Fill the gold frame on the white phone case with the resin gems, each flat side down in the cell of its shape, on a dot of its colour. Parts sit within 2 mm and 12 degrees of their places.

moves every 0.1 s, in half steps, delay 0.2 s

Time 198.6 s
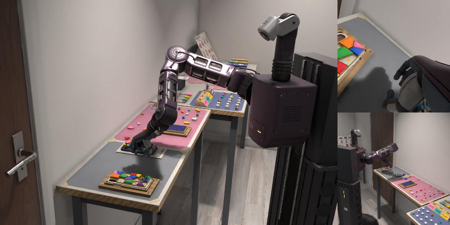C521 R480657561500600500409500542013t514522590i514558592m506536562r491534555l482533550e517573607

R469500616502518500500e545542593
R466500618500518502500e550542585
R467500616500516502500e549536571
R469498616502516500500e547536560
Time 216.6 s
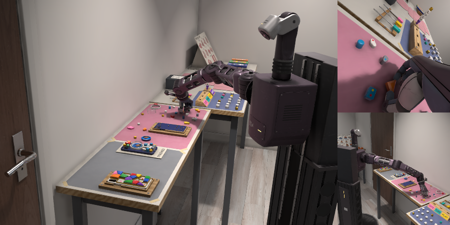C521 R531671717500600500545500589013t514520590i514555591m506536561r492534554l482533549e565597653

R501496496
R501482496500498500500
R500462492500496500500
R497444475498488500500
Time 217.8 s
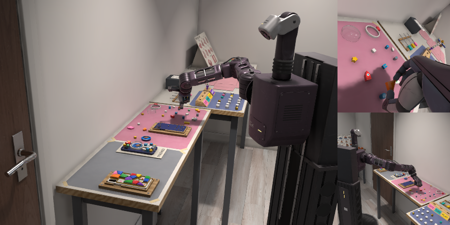C521 R524656688500600501487499599012t514521590i514555592m506536560r492534554l482533548e593591656

R474502374498430500500
R474500374498430500500
R474502374498430500500
R474502376498430500500
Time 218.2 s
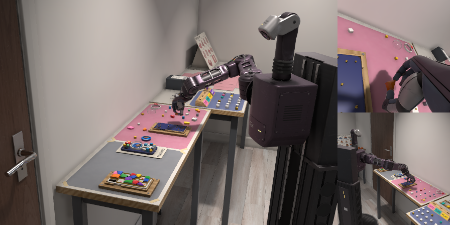C521 R519656662500600501440499580012t514521590i514555592m506536560r492534554l482533548e596588656

R472502374498428500500
R474502376498430500500e467506504
R474502376498430500500e455512501
R474500376498428500500e445510499
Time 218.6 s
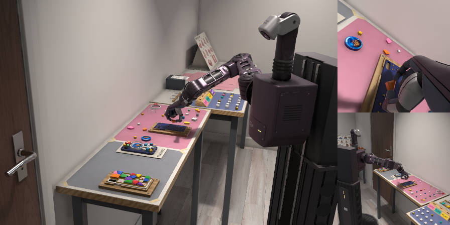C521 R514656640500600501412499547012t514521590i514555592m506536560r492534554l482533548e592588656

R474500376498430498500e439512500
R474500376498430500500
R473500378498430500500
R473500380500432500500
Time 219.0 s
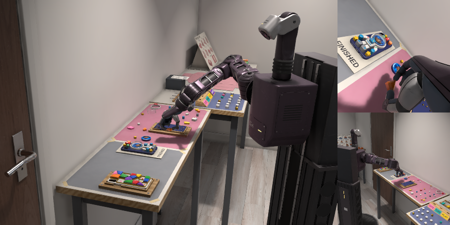C521 R508656615500600500400500498012t514521590i514555592m506536560r492534554l482533548e581590656

R473500378500432500500
R473500378500430500500
R473500378498430500500
R475500381498432500500e398516447
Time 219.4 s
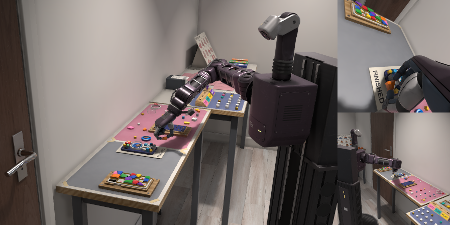C521 R502656587500600500417500445012t514521590i514555592m506536560r492534554l482533548e557597651

R475500381500432502500e399514435
R473498378500430502500e399514423
R475500379500430500500e403516411
R475500379500430500500
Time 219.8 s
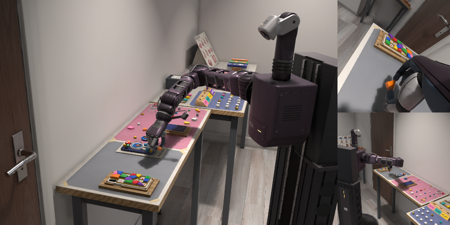C521 R496656562500600500454500411012t514521590i514555592m506536560r492534554l482533548e536600637

R475498381500432502500
R475498381500432502500
R476502385500434502500
R483514401498444502500
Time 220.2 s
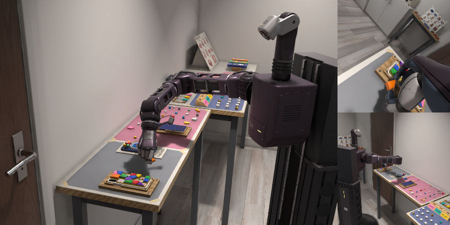C521 R491656537500600501502501400012t514521590i514555592m506536560r492534554l482533548e518604613

R487526424498456502500
R492530458500474502500
R498526481500488502500
R501516496
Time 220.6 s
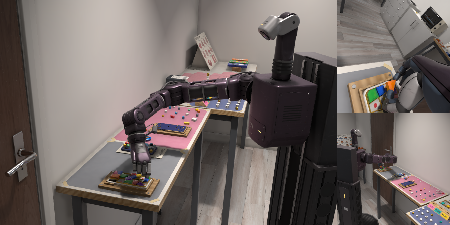C521 R487660518501600500539500408012t514521590i514555592m506536560r492534554l482533548e512610592

hold
hold
hold
hold
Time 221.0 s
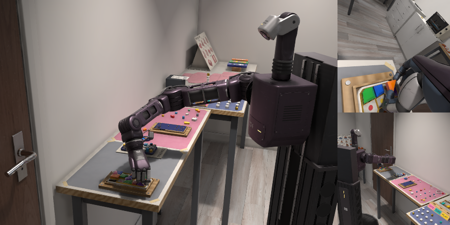C521 R487663517500600500541500409012t514521590i514555592m506536560r492534554l482533548e512611591

hold
R502500500
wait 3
R504502501
R504506503e500498502
R502508500e500496500
hold
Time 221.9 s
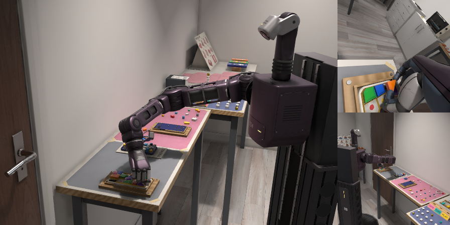C521 R487664517500600500541500409012t514521590i514555592m506536560r492534554l482533548e512611591

R502502498
hold
hold
hold
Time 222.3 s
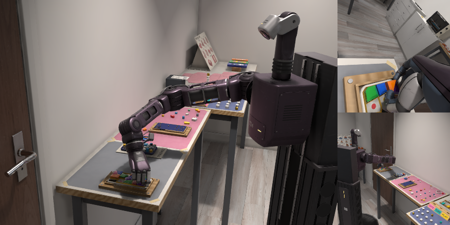C521 R487665517500600500541500409012t514521590i514555592m506536560r492534554l482533548e512611591

hold
Ri500499500
Rt500498500i500502500
Rt500496501i500504500
Rt500497500
Rt500499500i500503500m500500501
R502490498t500501500r500500501l500500501
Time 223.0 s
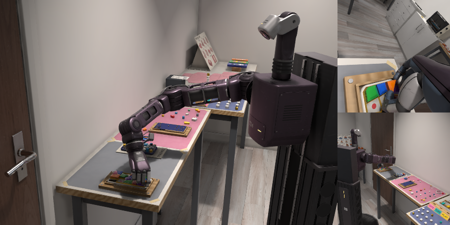C521 R487665517500600500541500409016t514518591i514558592m506536560r492534554l482533548e512611591

R504474501m500500502
R504462513502506500500r500500502l500500501
R505460536502514500500r500500501l500500501
R506468564500524500500
